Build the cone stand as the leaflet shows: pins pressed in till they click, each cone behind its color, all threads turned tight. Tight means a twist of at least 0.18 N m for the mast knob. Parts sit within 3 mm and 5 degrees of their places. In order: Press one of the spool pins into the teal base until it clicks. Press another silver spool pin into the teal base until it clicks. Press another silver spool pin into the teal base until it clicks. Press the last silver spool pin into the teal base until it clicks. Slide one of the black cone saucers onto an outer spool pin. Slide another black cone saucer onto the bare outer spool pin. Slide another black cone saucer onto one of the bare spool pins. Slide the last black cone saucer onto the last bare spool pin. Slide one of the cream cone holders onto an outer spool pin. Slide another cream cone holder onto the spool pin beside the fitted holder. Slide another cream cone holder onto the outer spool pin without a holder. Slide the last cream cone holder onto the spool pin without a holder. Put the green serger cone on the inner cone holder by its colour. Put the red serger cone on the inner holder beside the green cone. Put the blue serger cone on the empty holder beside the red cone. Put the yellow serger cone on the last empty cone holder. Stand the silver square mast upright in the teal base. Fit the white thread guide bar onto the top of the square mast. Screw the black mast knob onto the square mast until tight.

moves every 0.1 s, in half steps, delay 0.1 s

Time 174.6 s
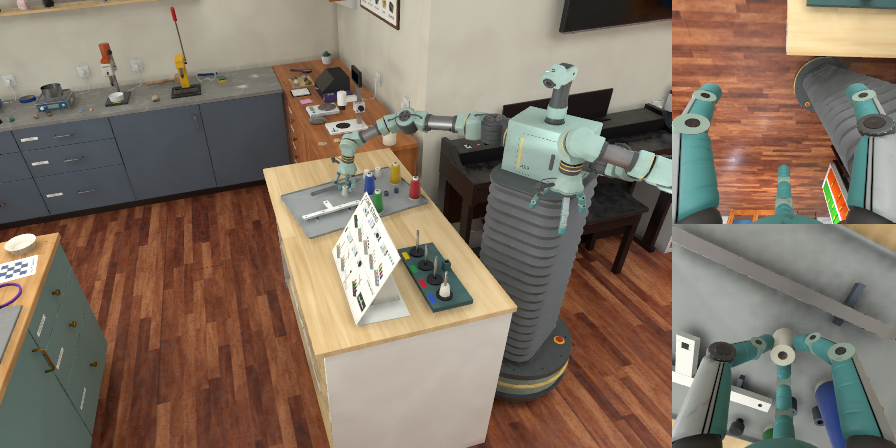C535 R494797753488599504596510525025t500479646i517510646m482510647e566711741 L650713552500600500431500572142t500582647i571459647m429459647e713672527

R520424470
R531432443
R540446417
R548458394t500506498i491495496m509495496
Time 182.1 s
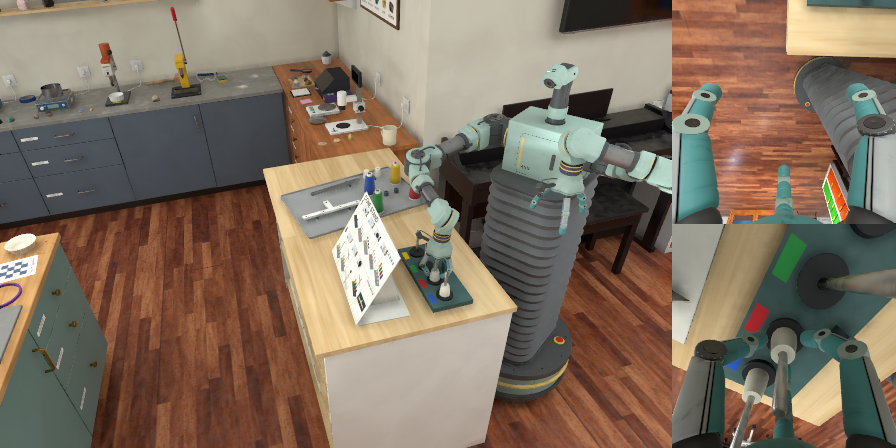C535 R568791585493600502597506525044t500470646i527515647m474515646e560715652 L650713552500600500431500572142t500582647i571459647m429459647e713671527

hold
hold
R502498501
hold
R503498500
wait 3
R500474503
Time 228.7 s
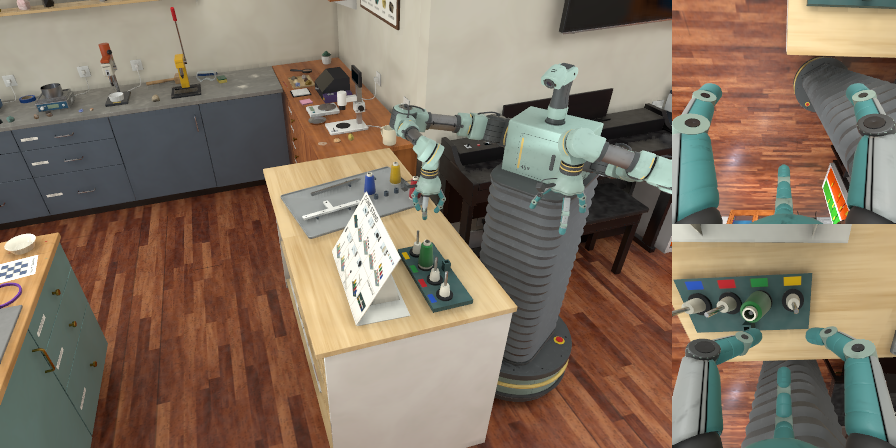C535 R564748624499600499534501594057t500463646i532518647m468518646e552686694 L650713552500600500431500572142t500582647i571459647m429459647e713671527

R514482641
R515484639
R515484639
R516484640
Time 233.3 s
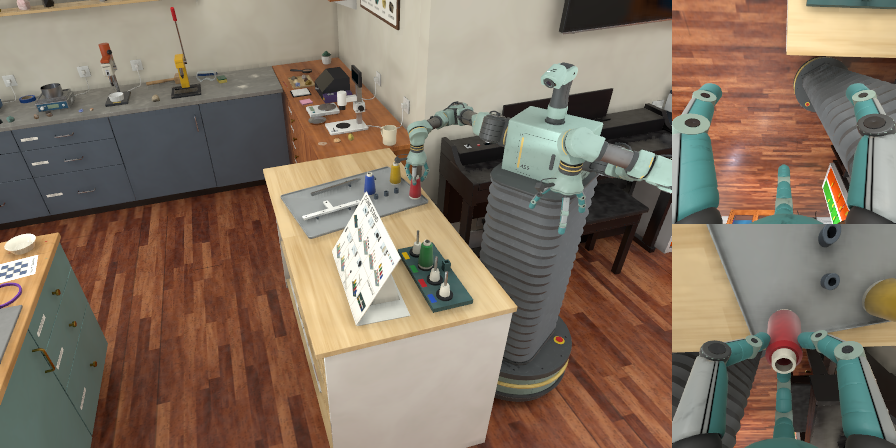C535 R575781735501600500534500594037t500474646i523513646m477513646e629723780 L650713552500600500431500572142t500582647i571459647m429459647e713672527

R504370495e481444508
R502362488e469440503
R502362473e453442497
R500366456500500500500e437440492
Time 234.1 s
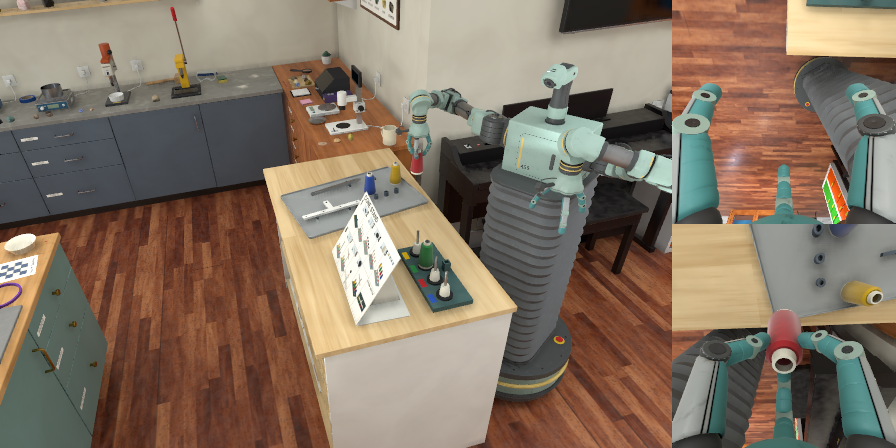C535 R574743726500600500534500594036t500474646i523513646m477513646e615706778 L650713552500600500431500572142t500582647i571459647m429459647e713672528

R500466365e351482424
R501480361e349490407
R499488359
R498492358
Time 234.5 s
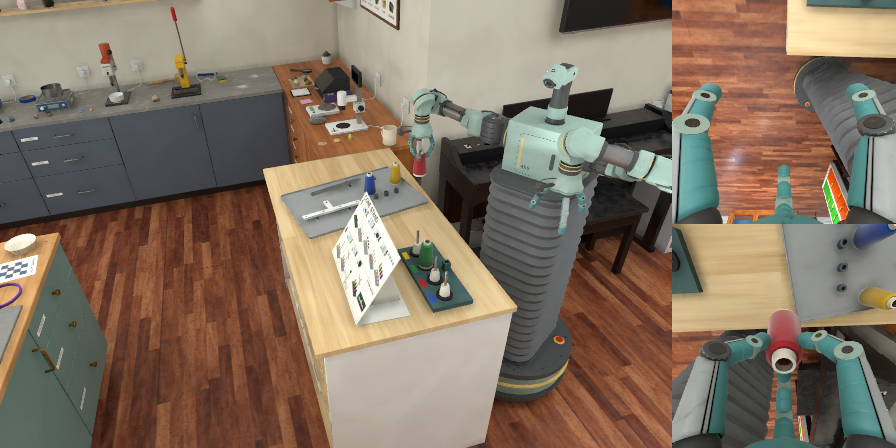C535 R573736705500600500534500594036t500474646i523513646m477513646e592702768 L650713552500600500431500572142t500582647i571459647m429459647e713671528

R498492358
R499492357
R500494358e398480356
R499494357
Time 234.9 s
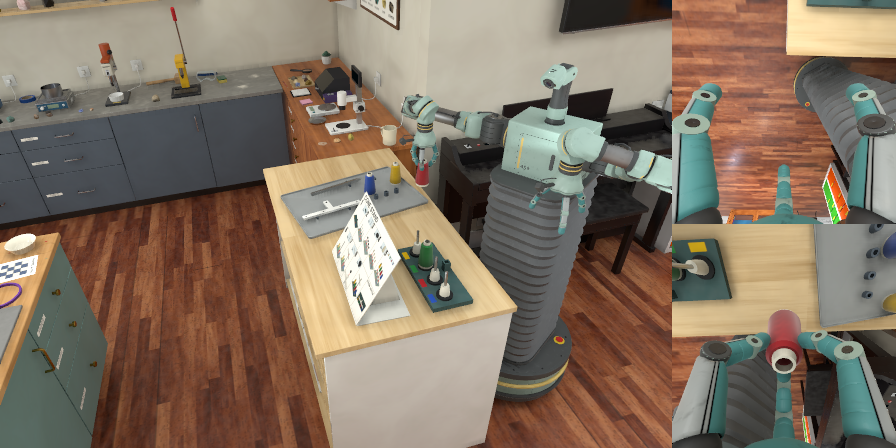C535 R572735682500600500534500594036t500474646i523513646m477513646e570700748 L650713552500600500431500572142t500582647i571459647m429459647e713672528

R498492358
R498492358 L504498501
R499494359
R499494359
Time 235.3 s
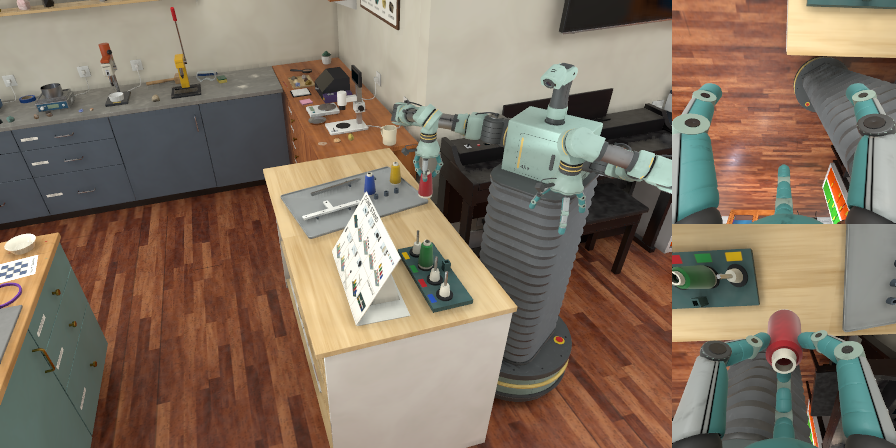C535 R571734656501600500534500594036t500474646i523513646m477513646e555697719 L650713552500600500431500572142t500582647i571459647m429459647e713671528

R499494359
R498494358
R498494358
R498494358
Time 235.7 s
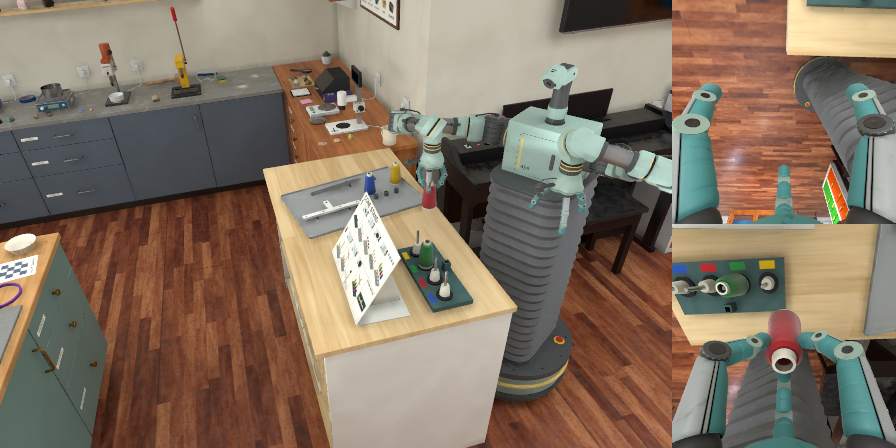C535 R570734637501600500534500594036t500474646i523513646m477513646e551696701 L650713552500600500431500572142t500582647i571459647m429459647e713671528

R499494359
R498494361
R496494360
R497496363
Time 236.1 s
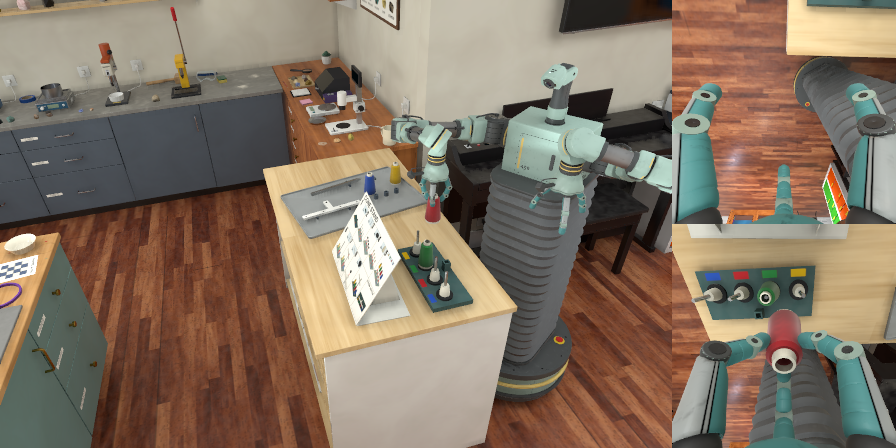C535 R569734614501600500534499594036t500474646i523513646m477513646e552693679 L650713552500600500431500572142t500582647i571459647m429459647e713671528

R498506374
R499522391
R498546418
R497568443
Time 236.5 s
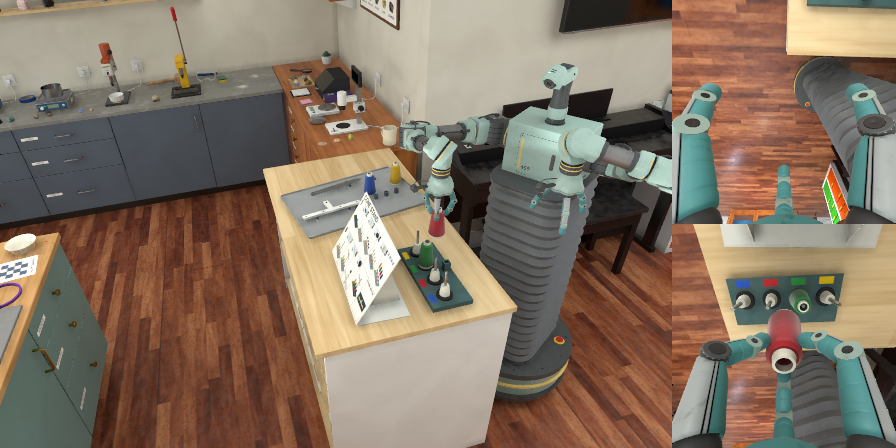C535 R568735592501600500534499594036t500474646i523513646m477513646e557692660 L650713552500600500431500572142t500582647i571459647m429459647e713671528

R500572469i487491494m515493494
R500564487
R503540497
R502520501
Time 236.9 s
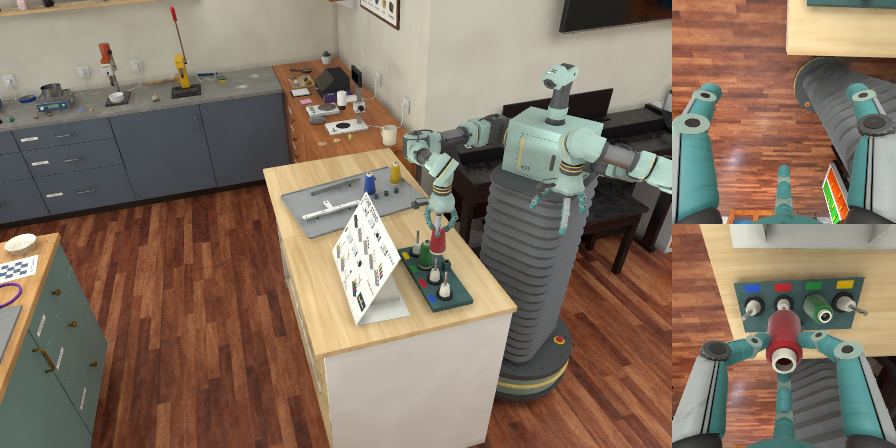C535 R568747585501600500534500594036t500474646i523513646m477514646e558700654 L650713552500600500431500572142t500582647i571459647m429459647e714671528

hold
hold
hold
hold
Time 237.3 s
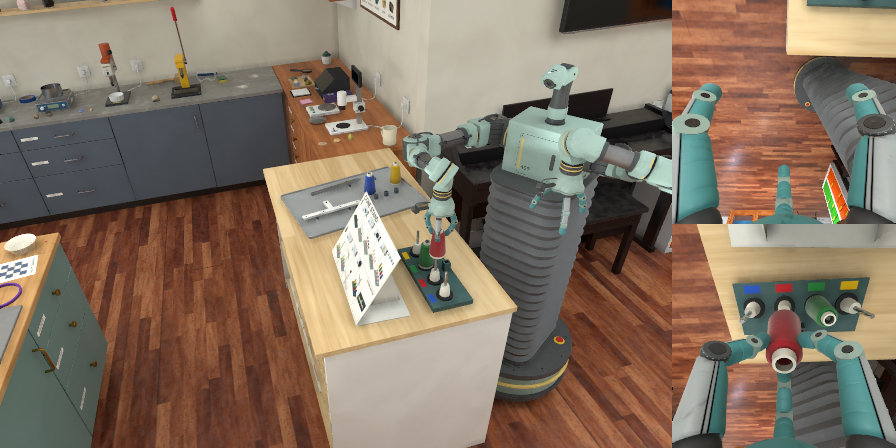C535 R568749584500600500534500594036t500474646i523513646m477514646e558700654 L650713552500600500431500572142t500582647i571459647m429459647e714671528

hold
hold
R501496506
hold
Ri485492494m514492494
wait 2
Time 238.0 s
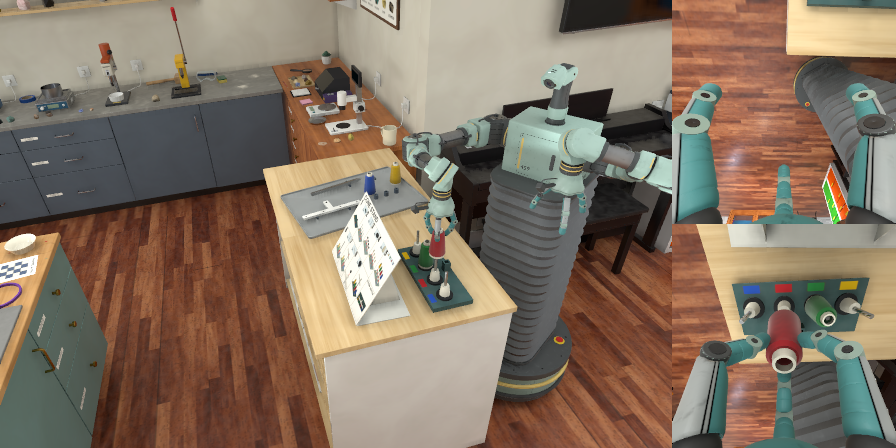C535 R568748585500600500534500594036t500474646i523513646m477514646e558700654 L650713552500600500431500572142t500582647i571459647m429459647e714671528

R500504503e502512494
R499510502e502518494
R499518502
R502518501
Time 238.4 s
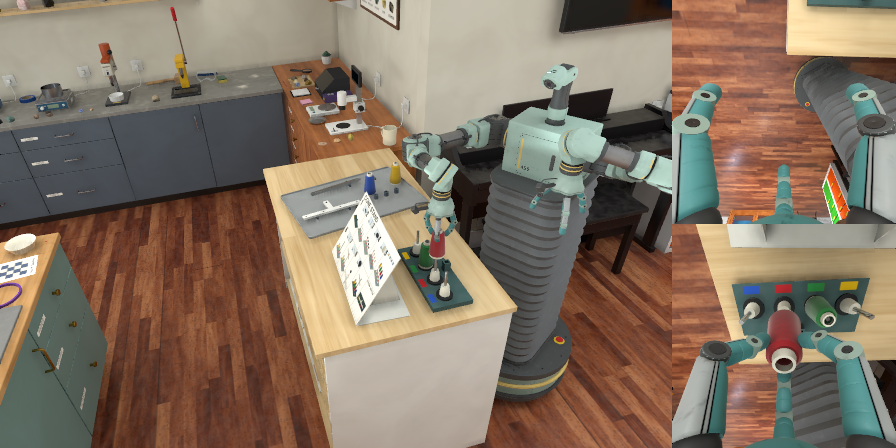C535 R568749585500600500534500594036t500474646i523513646m477513646e558702654 L650713552500600500431500572142t500582647i571459647m429459647e714672528

R502526501
R503538503
R502552504
R500566503
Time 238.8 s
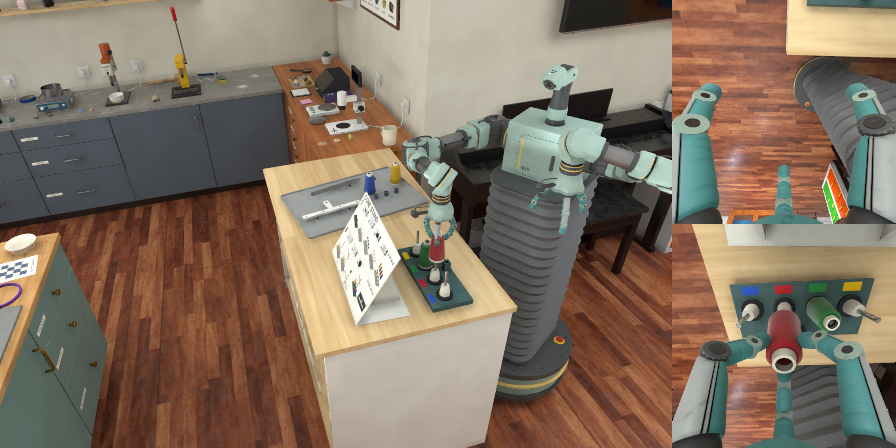C535 R568754585500600500534500594036t500474646i523513646m477513646e558705654 L650713552500600500431500572142t500582647i571459647m429459647e714672528

R500576503
R500580503
R502576504
R502568504
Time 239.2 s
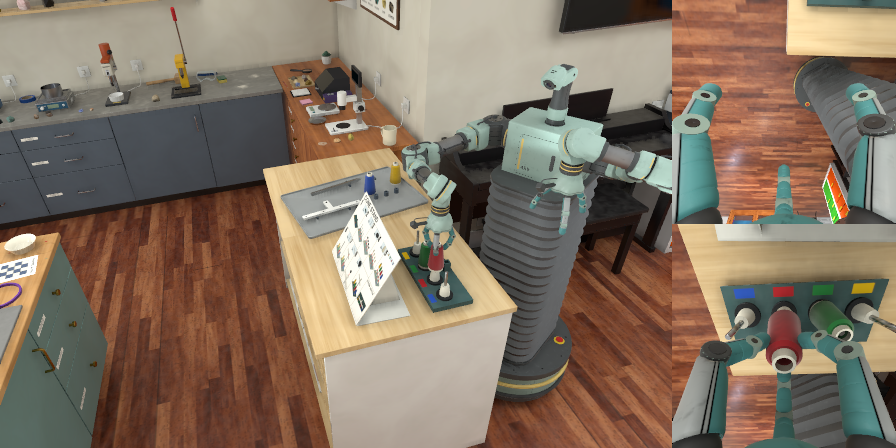C535 R567765585500600500534500594036t500474646i523513646m477513646e558712655 L650713552500600500431500572142t500582647i571459647m429459647e714672528

R503552503
R502536501t500508497i489494496m510494496
R502520501t500503499i496498499m504498499
Rt500499500i501500500m499500500
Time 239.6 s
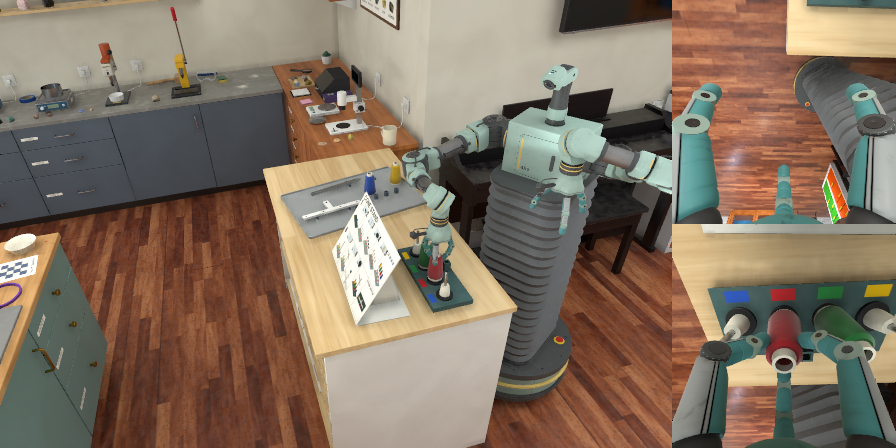C535 R568775585500600500534500594037t500474646i523513647m477513646e559719655 L650713552500600500431500572142t500582647i571459647m429459647e714672528

Rt500498500i502501500m498501500
Rt500497500i503501500m498502500
Rt500496500i503502500m497502500
Rt500492500i507504500m494504500
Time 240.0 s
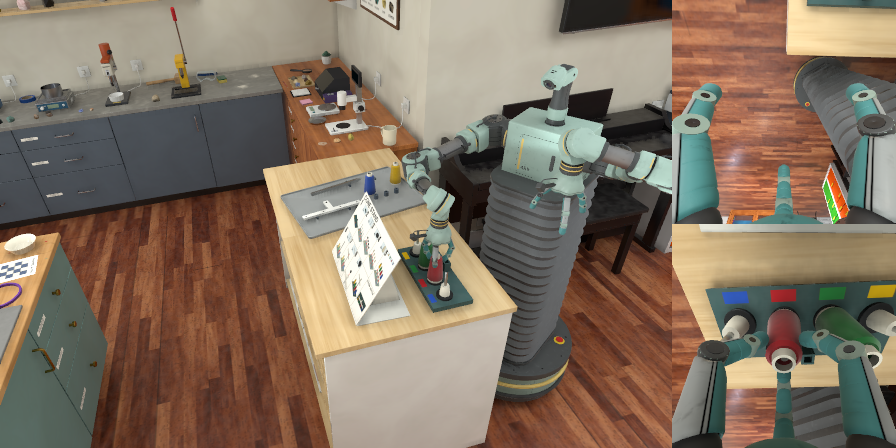C535 R568776585500600500534500594042t500471647i525514647m475515647e559719655 L650713552500600500431500572142t500582647i571459647m429459647e714672528

Rm494503500
hold
hold
hold
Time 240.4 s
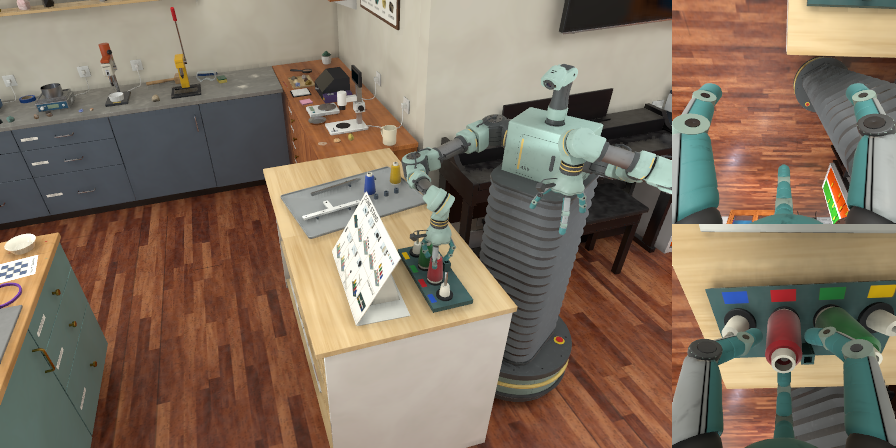C535 R568777585500600500534500594057t500464647i532518647m468518647e559720655 L650713552500600500431500572142t500582647i571459647m429459647e714672528

hold
R500476503
R501454506
R497428516
R495416532
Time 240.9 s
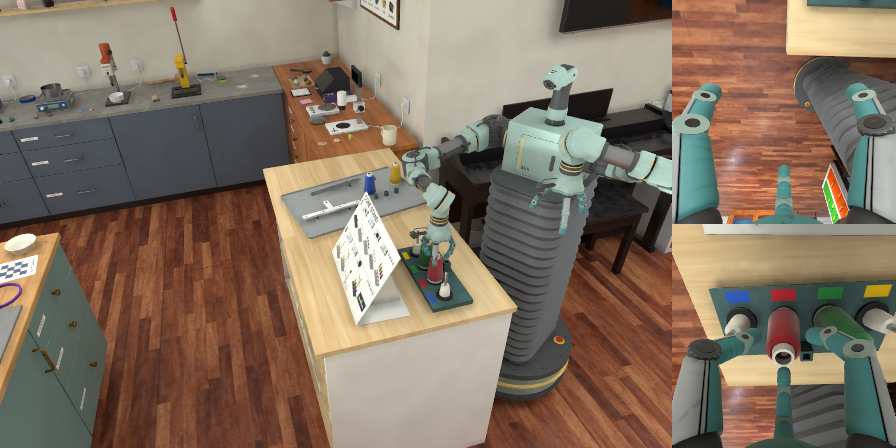C535 R567773585500600500534500594057t500463647i532518647m468518647e559718655 L650713552500600500431500572142t500582647i571459647m429459647e714672528

R488420555e480462543
R481436580e474468566
R473460605500502500500e471486592
R466480623
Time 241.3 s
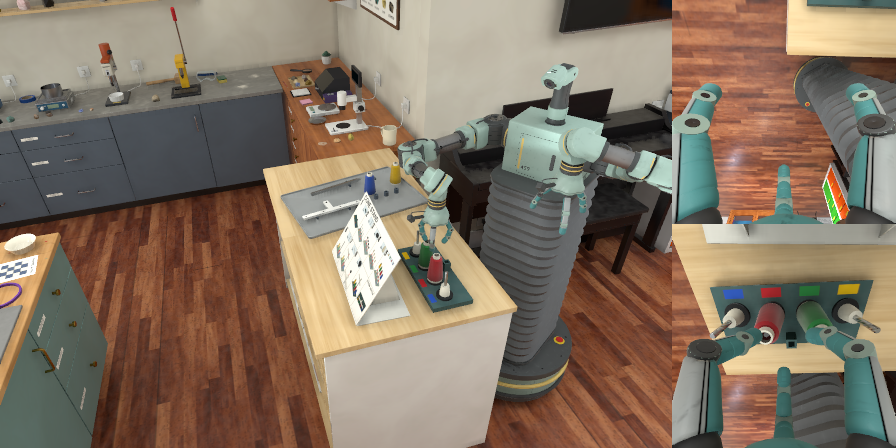C535 R565761593500600499534501594057t500463647i532518647m468518647e556711662 L650713552500600500431500572142t500582647i571459647m429459647e714671528

R465492634
R464496638
R465498640
R465498640501502498500
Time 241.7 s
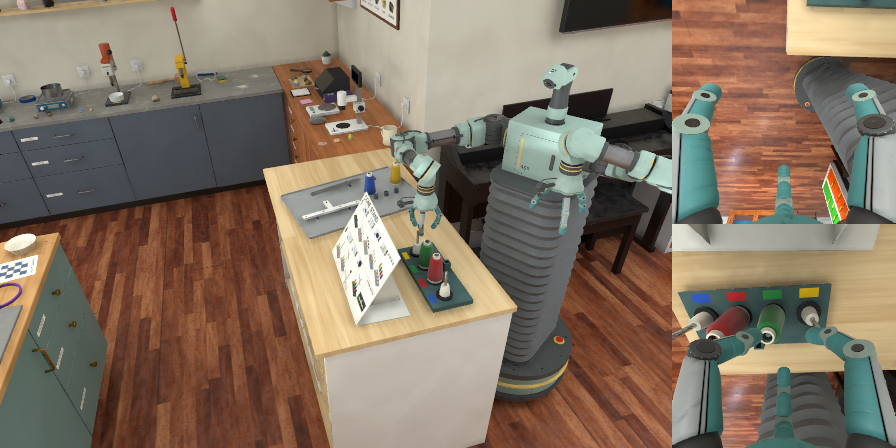C535 R559760614500600499535501594057t500463647i532518647m468518647e551710681 L650713552500600500431500572142t500582647i571459647m429459647e714671528

R465500637
R466500638
R466500638502502501500
R465498640
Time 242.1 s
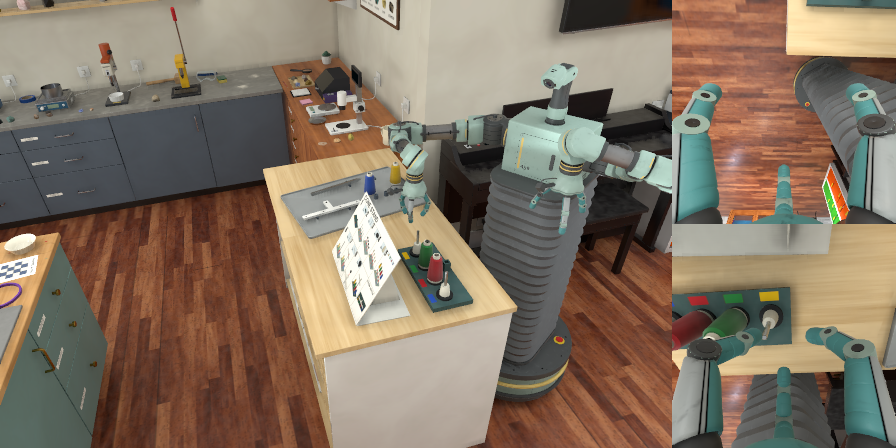C535 R553760636500600499536501593057t500463647i532518647m468518647e551709704 L650713552500600500431500572142t500582647i571459647m429459647e713671528

R464498638
R464498638500502500500
R465498637
R466498638
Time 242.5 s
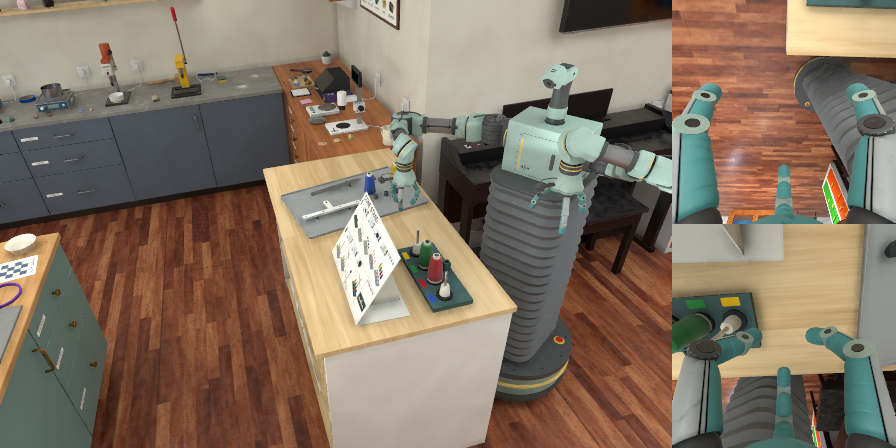C535 R547760658500600499537501593057t500463647i532518647m468518647e557707726 L650713552500600500431500572142t500582647i571459647m429459647e713671528

R466498638501502498500
R466498638
R465498637502502501500
R465498637502502501500
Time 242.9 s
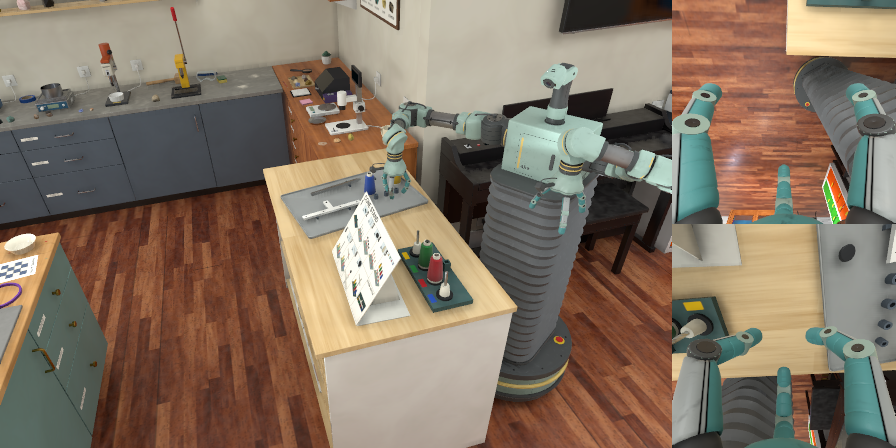C535 R541761680501600499537500593057t500463647i532518647m468518647e567705744 L650713552500600500431500572142t500582647i571459647m429459647e713671528

R466498638
R466498638
R466498638502502501500
R465498637
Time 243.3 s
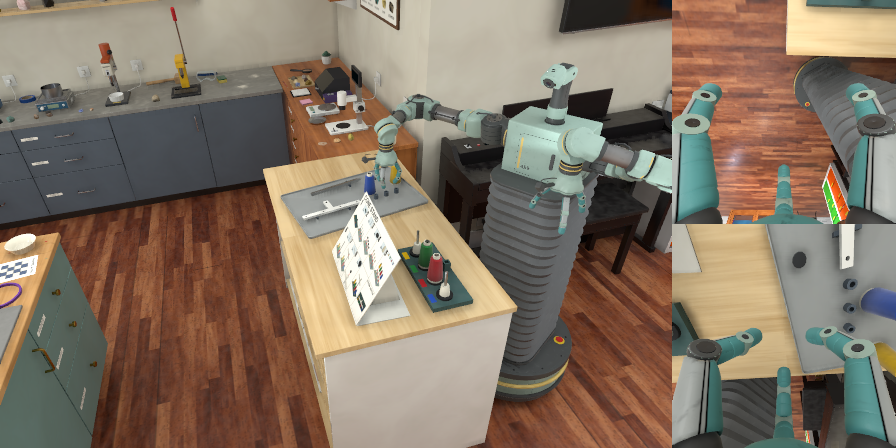C535 R535761702500600500538500592057t500463647i532518647m468518647e578702757 L650713552500600500431500572142t500582647i571459647m429459647e713671528

R465498637
R465498637500502500500e540494533
R466498638
R466498635
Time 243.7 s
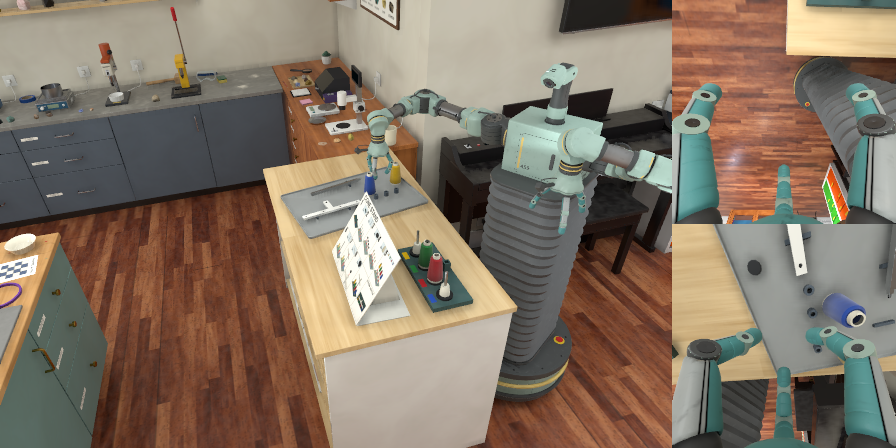C535 R529761724501600500539500592057t500463647i532518647m468518647e587700764 L650713552500600500431500572142t500582647i571459647m429459647e713671527

R468502629502502501500
R471506616
R479522592502502501500
R487540567
